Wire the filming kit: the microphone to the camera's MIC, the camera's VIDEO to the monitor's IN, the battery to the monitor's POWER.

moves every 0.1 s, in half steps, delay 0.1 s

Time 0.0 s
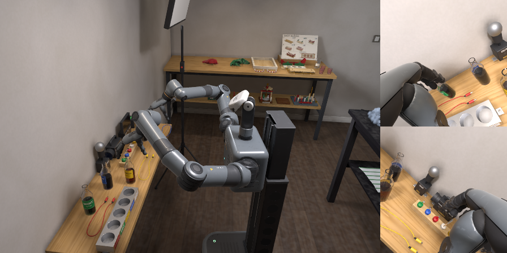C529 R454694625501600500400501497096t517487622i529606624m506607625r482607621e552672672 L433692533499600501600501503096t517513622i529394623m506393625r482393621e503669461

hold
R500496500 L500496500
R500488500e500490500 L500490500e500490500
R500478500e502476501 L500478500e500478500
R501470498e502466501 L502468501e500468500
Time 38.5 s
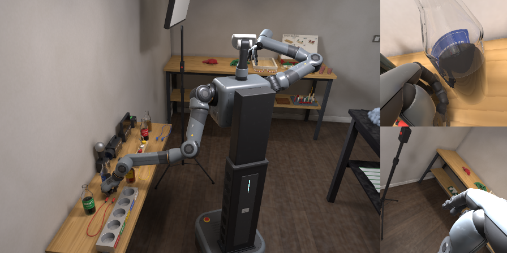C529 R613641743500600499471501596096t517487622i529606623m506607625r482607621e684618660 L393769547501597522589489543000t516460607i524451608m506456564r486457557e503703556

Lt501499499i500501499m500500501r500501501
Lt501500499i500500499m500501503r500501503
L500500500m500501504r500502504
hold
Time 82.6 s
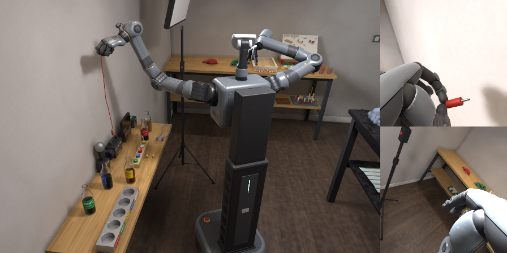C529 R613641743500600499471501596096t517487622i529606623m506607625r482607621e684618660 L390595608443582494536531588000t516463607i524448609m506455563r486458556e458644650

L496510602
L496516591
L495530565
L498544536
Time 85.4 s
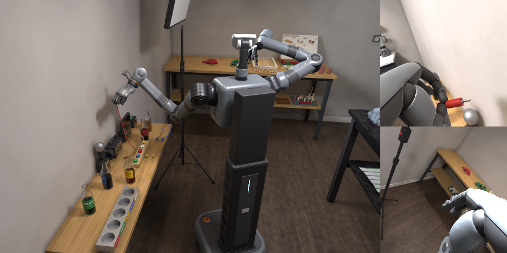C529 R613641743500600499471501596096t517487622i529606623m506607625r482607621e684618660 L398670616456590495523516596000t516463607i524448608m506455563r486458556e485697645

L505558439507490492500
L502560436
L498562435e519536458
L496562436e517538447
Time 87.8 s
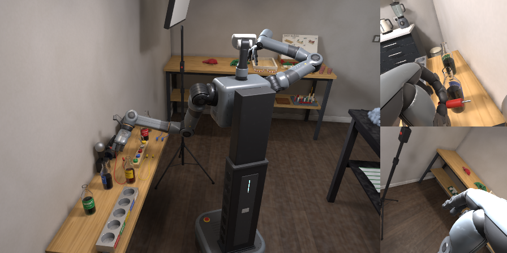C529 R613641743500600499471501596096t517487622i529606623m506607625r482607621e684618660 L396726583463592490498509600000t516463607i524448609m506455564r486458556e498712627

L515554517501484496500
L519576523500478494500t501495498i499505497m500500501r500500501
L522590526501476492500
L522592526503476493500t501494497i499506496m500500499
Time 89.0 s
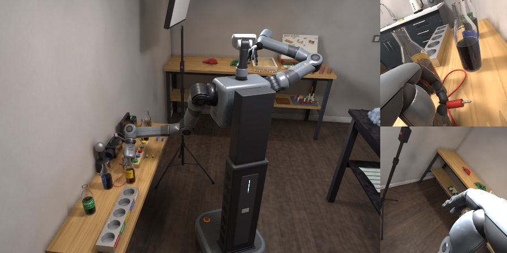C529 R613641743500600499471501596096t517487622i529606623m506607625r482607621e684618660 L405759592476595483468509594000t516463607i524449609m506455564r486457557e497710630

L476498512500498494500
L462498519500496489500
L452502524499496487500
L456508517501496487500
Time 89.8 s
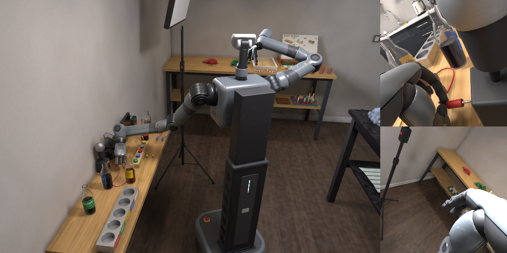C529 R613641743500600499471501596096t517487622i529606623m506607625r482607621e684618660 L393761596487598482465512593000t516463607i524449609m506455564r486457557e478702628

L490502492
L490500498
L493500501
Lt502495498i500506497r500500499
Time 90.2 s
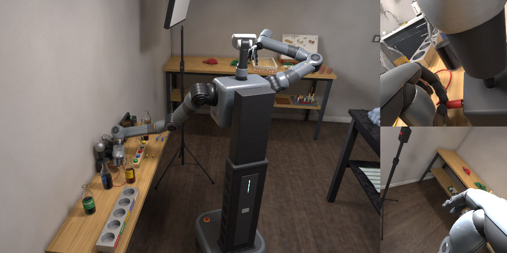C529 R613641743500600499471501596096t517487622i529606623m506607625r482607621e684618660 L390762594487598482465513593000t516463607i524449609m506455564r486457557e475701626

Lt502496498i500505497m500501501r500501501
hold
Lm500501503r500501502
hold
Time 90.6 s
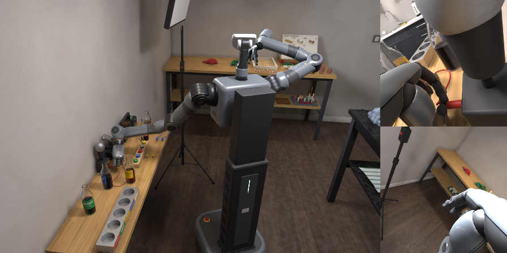C529 R613641743500600499471501596096t517487622i529606623m506607625r482607621e684618660 L390762594487598482465513593000t516463607i524449609m506456565r487458558e475701626

L498500499
Lt502494497i499506496
L497498501t502493497m500499499
L496496500t502496498i500505497
L496494500
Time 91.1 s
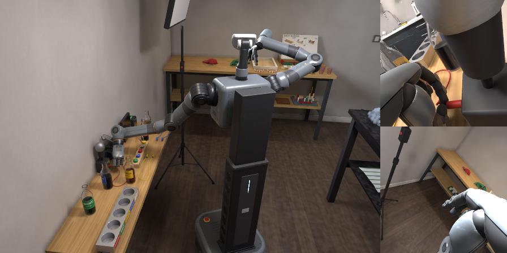C529 R613641743500600499471501596096t517487622i529606623m506607625r482607621e684618660 L390762594487598482465512593000t516463607i524449609m506456567r487458559e475701626

L496494500t502494498
L496494500t502494497i499506496
hold
L497496503t502493497i499508495m500500499r500499499
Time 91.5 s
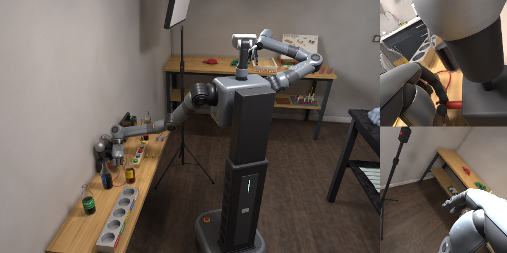C529 R613641743500600499471501596096t517487622i529606623m506607625r482607621e684618660 L390761594487598482465513593000t516463608i524448610m506455566r487458559e475701626

hold
hold
Lm500500498r500500498
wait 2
L493498501501502503500t503489494i499511492
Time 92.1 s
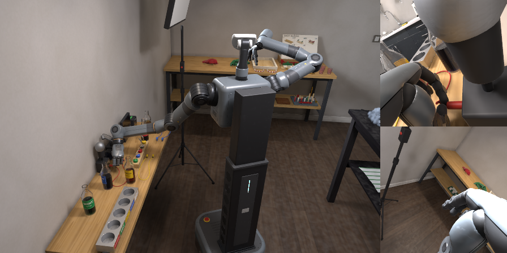C529 R613641743500600499471501596096t517487622i529606623m506607625r482607621e684618660 L390761594487598482465513593000t516462608i524448610m506455564r486458557e475701627

L490498503501502507500t503488494i499512492m500500501r500500501
L492500503501502509500i499513491
L491500505501502509500t504487493
L490498504501502507500i499514490
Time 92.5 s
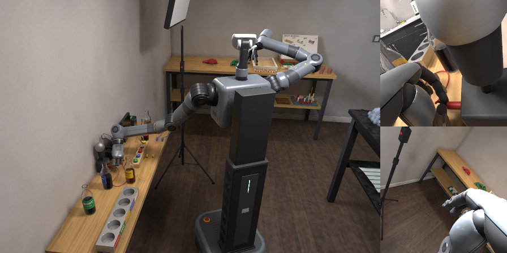C529 R613641743500600499471501596096t517487622i529606623m506607625r482607621e684618660 L389761594484597483465511593000t516462608i524448610m506455564r486458557e476702627

L490498504t504486492
hold
hold
hold
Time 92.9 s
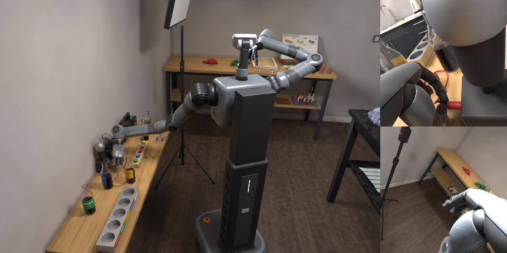C529 R613641743500600499471501596096t517487622i529606623m506607625r482607621e684618660 L389761594481597483465509593000t515462608i524448610m506455564r486458557e476702627

L487498506t504486492i499515489m500500499r500499499
L485498505
L484496507
L482496508
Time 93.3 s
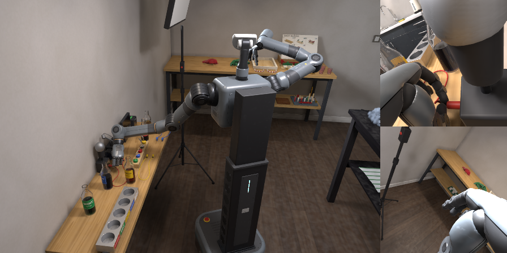C529 R613641743500600499471501596096t517487622i529606623m506607625r482607621e684618660 L389761594481597483465509593000t515461608i524448610m506455564r486457556e476702627

hold
L482496508
L484498507
hold
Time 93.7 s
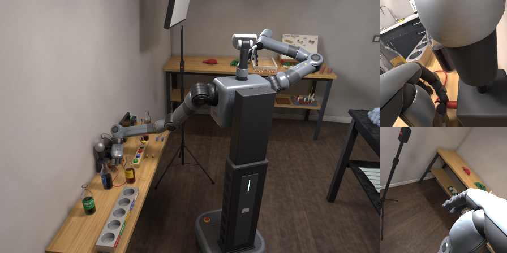C529 R613641743500600499471501596096t517487622i529606623m506607625r482607621e684618660 L388761594481597483465509593000t515461608i524447610m506455563r486457556e475701626

hold
L492498503
L497498501
L500500500
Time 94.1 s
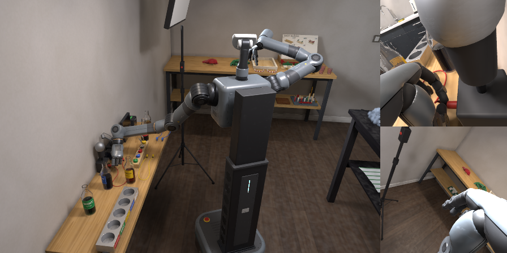C529 R613641743500600499471501596096t517487622i529606623m506607625r482607621e684618660 L388761594481597483465509593000t516461608i524448610m506455563r486457556e475701626

L503500499
L504498500
L504498500
L504500500
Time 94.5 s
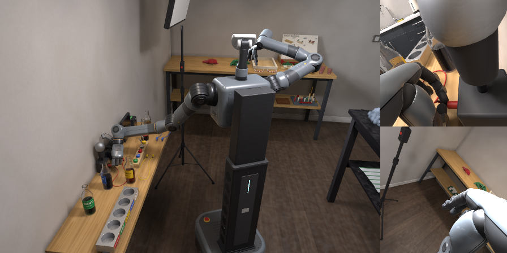C529 R613641743500600499472501596096t517487622i529606623m506607625r482607621e684618660 L388761594481597484466509593000t516461608i524448610m506455563r486457556e476702627

hold
hold
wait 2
L498500499t504488492i499513490m500500501r500501501
L494500498t502497497i500503495m500501505r500502504
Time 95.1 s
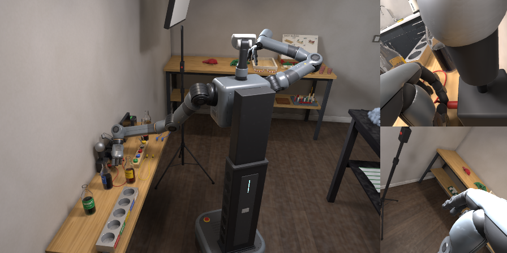C529 R613641743500600499471501596096t517487622i529606623m506607625r482607621e684618660 L388761594481597483466509593000t516461608i524448610m506455563r486457556e476702627

Lt502507499i501491498m500501509r500503507
Lt501511501i501487499m500499507r500501505
L498498499t502512502i501486501m500500506r500500506
L504498501t502510501i501493501m500500504r500500504
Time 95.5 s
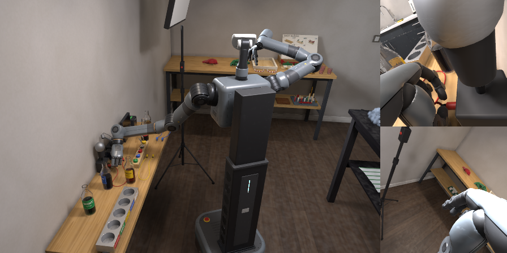C529 R613641743500600499471501596096t517487622i529606623m506607625r482607621e684618660 L387761594481597483466509593005t516468607i525439608m506456572r487459563e475701626

L506494502t501504500
L506486502t500499499i500501500
L509470504
L513460505500502500500
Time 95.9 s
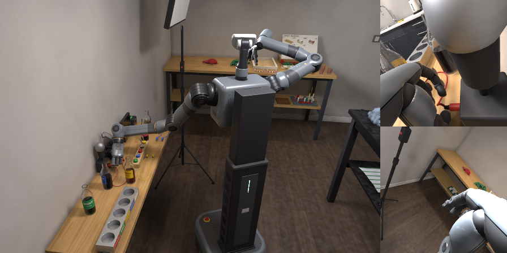C529 R613641743500600499471501596096t517487622i529606623m506607625r482607621e684618660 L388758594480597484466509594012t518474608i526435609m506456575r487459566e477702627

L515464510501510498500
L515476517503520499500
L514490525504528500500
L511500530507532499500
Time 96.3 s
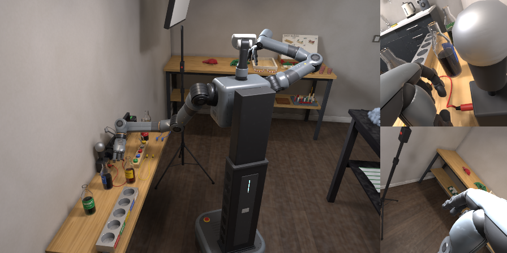C529 R613641743500600499471501596096t517487622i529606623m506607625r482607621e684618660 L391752597479597487476508597011t517473608i526435609m506456575r487459566e483705630

L510506530507534499500
L510508530507536499500
L511508532507536499500
L509506532506536500500
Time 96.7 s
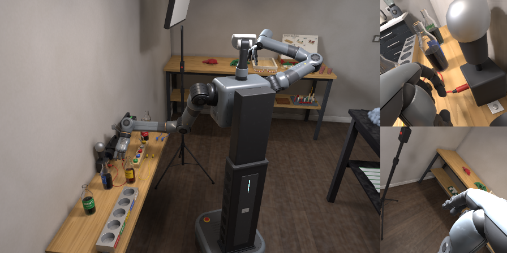C529 R613641743500600499471501596096t517487622i529606623m506607625r482607621e684618660 L393753605479598498503502600011t517473608i526435609m506456575r487459566e493708631

L509506532506536500500
L509506532507536499500
L510506530507536499500e530514484
L508508527507536499500e528520462
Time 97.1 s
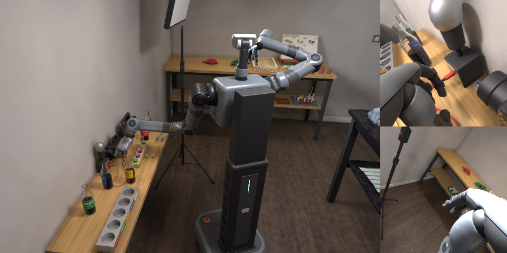C529 R613641743500600499471501596096t517487622i529606623m506607625r482607621e684618660 L395754612480598509530497595011t517473608i526435609m506456575r487459566e501711631

L504512521507534499500e522522446
L502514516507534499500e516520440
L502514512509536499500e513518441
L502516512509534499500e509514445
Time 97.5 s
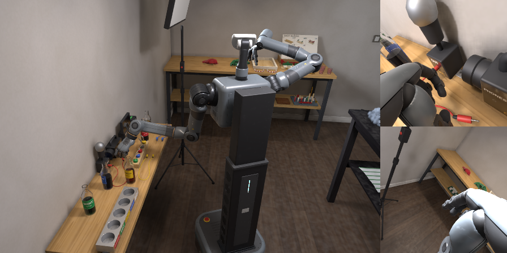C529 R613641743500600499471501596096t517487622i529606623m506607625r482607621e684618660 L396757617485597520557492582011t517473608i526435609m506456575r487459566e507716617

L501526509505524498500e503510450
L500532504503516499500e501506455
L502530501e502502473
L500524500502502501500
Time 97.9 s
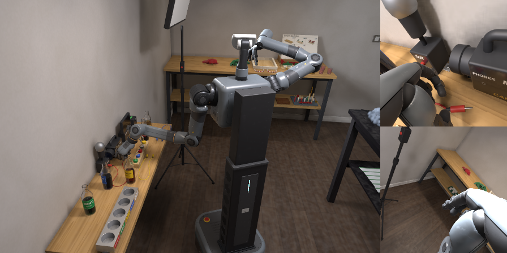C529 R613641743500600499471501596096t517487622i529606623m506607625r482607621e684618660 L397763619489596524568489573011t517473608i526435609m506456575r487459566e507718609

hold
L501504498
hold
hold
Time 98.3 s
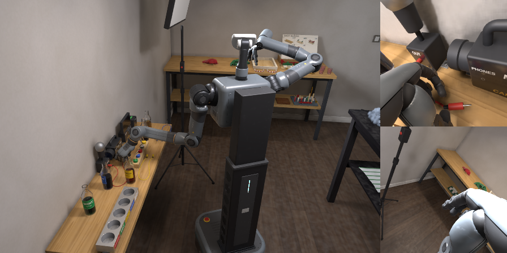C529 R613641743500600499471501596096t517487622i529606623m506607625r482607621e684618660 L397765619489596525568489573011t517473608i526435609m506456575r487459566e508718608

hold
L500504500
L501508503500498500500
L501512503500496500500
L500512500
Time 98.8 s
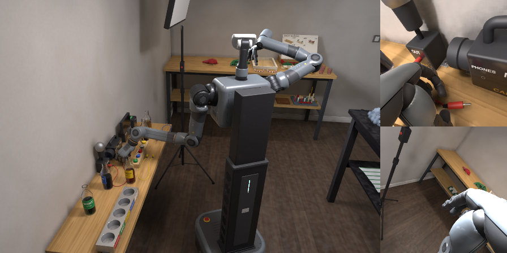C529 R613641743500600499471501596096t517487622i529606623m506607625r482607621e684618660 L397766619489596525567489573011t517473608i526435609m506456575r487459566e508718608

L500510500
L500510500
L500510500
L499510497
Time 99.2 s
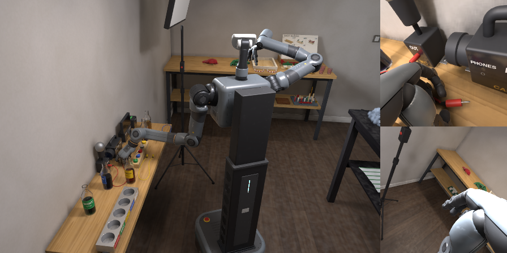C529 R613641743500600499471501596096t517487622i529606623m506607625r482607621e684618660 L397769619489596525567489574011t517473608i526435609m506456575r487459566e508718608

L501510498
L500510500
L502510501
L500500500i500499501
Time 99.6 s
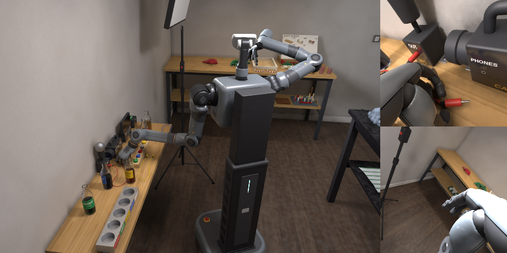C529 R613641743500600499471501596096t517487622i529606623m506607625r482607621e684618660 L397770619488596525567490574011t517473608i526436608m506456575r487459566e507718608

hold
L500500500i500499501
hold
Li500499501
Li500499501
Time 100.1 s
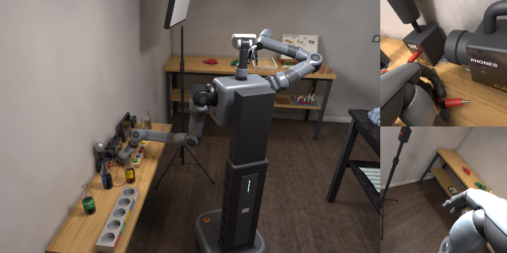C529 R613641743500600499471501596096t517487622i529606623m506607625r482607621e684618660 L397770619488596525567489574011t518473607i526435609m506456575r487459566e508718608

Lt500496500i500504500
Lt500495500i500505500
Li500505500
Li500505500
Li500505500
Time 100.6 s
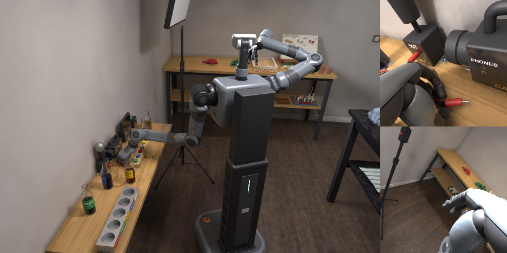C529 R613641743500600499471501596096t517487622i529606623m506607625r482607621e684618660 L397770619488596525567489574004t518469608i525439609m506456575r487459566e508718608

Lt500499500i500505500
Lt500497500i500505500
Lt500496500i500505500
Lt500499500i500501500
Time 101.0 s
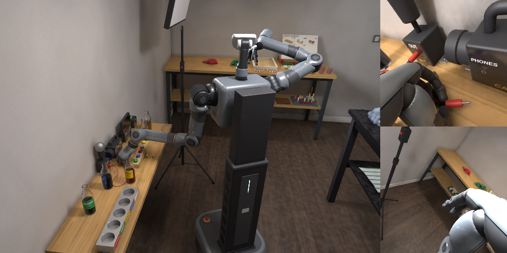C529 R613641743500600499471501596096t517487622i529606623m506607625r482607621e684618660 L397770619488596525566489574000t518467608i525445609m506456575r487459566e508718608

L499502502t500499499i500501499m500500499
Lt501497498i500503497m500500497r500500498
Lt501494497i500505496r500500497
Lm500500497
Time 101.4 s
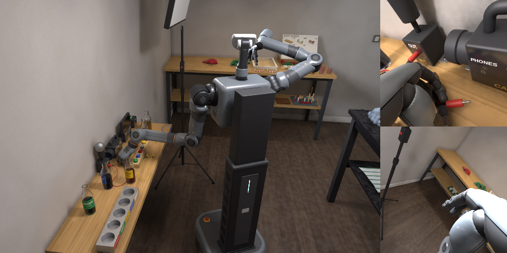C529 R613641743500600499471501596096t517487622i529606623m506607625r482607621e684618660 L397770619488596525566489574000t517466607i525446608m506456574r487459566e507718608

L500502500t501494498i500506497m500500497r500500497
Lm500500497r500500497
Lm500500497
Li499506497m500500497r500500497
